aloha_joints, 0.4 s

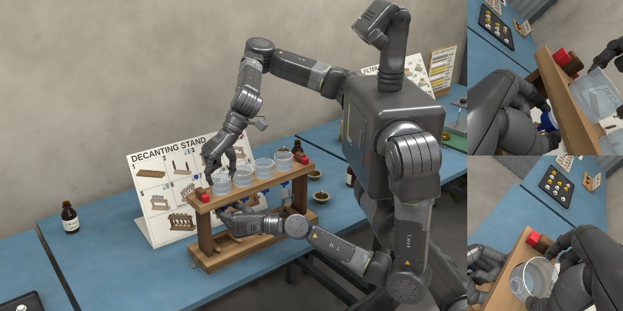R joints 109 31 -104 116 68 -60 65, 441 -24 257, 0 0 -100, 88 47 0, 32, tips 15 14 124, 16 77 126, 7 45 63, -10 42 57, -22 41 51. L joints -6 7 -32 115 -38 -21 129, 436 -16 165, 55 -84 -1, -84 -55 1, 14, tips 16 -26 124, 17 -65 126, 7 -45 63, -10 -43 56, -22 -42 51. Torso joints 338. Base. Camera 443 1126 910, -3 -89 -45, -100 6 -4
[-0.104, 0.119, -0.559, 2.005, -0.667, -0.370, 2.248, 0.15, 0.016, -0.026, 0.124, 0.017, -0.065, 0.126, 0.007, -0.045, 0.063, -0.010, -0.043, 0.056, -0.022, -0.042, 0.051, 1.897, 0.547, -1.814, 2.016, 1.195, -1.051, 1.135, 0.33, 0.015, 0.014, 0.124, 0.016, 0.077, 0.126, 0.007, 0.045, 0.063, -0.010, 0.042, 0.057, -0.022, 0.041, 0.051, 0.338, 0.000, 0.000, 0.000]

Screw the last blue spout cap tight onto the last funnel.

[-0.104, 0.120, -0.561, 2.009, -0.667, -0.373, 2.246, 0.00, 0.018, -0.044, 0.119, 0.018, -0.046, 0.119, 0.007, -0.045, 0.063, -0.010, -0.043, 0.056, -0.022, -0.042, 0.051, 1.934, 0.286, -1.827, 1.925, 1.235, -1.564, 1.990, 0.18, 0.017, 0.035, 0.121, 0.017, 0.057, 0.121, 0.007, 0.044, 0.063, -0.010, 0.043, 0.056, -0.021, 0.041, 0.052, 0.338, 0.000, 0.000, 0.000]
